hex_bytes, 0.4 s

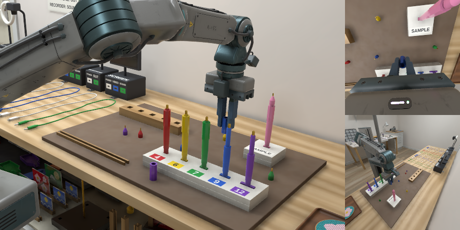R 143 363 939, 0 100 0, 76 0 -65, 16. Camera 1281, 1 35 94, 100 -3 0

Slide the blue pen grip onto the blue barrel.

5C39AD494800800800FFF
